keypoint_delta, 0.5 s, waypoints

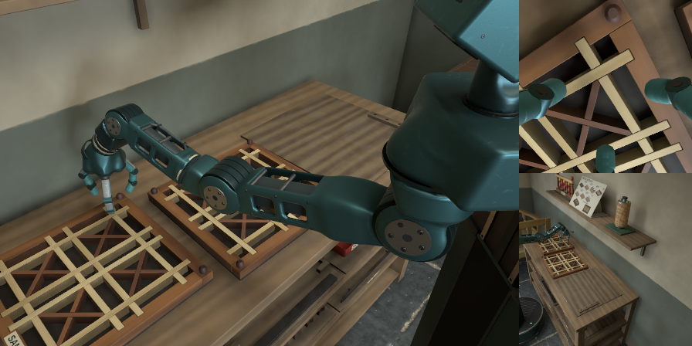R -367 639 763, -9 100 4, 96 9 -27, 75, tips 0 -46 152, 40 23 152, -40 23 152. Base. Camera 745, 0 60 80, 100 0 0

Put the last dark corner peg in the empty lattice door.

R443470370491500474506501515t500500500i500500500m500501500 B500500500
